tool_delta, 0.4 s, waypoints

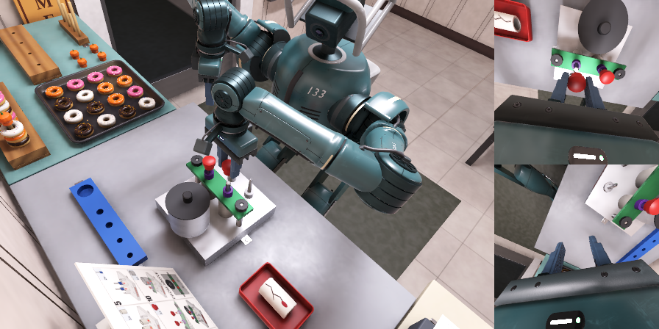R -49 529 680, 0 100 1, -6 1 -100, 46. L 5 551 453, 0 100 -1, -66 1 75, 30. Base. Camera 771, 6 76 64, 100 -8 0

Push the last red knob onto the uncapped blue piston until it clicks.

R500500500 L499498528500500500470 B500500500
